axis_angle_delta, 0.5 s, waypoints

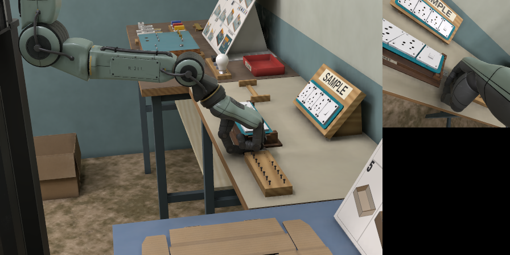R 496 39 -1, 0 0 -100, 100 5 0, 0, tips 22 47 129, 25 65 131, 8 52 89, -14 48 80. Base. Camera 528 -1388 619, -10 93 -36, 99 9 -4

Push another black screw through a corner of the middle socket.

position: 0.0 0.0 0.0; thumb: 0.0 0.2 -0.1; index: 0.0 -0.4 -0.1; middle: 0.0 0.0 -0.4; ring: 0.0 0.1 -0.5
base: 0.0 0.0 0.0
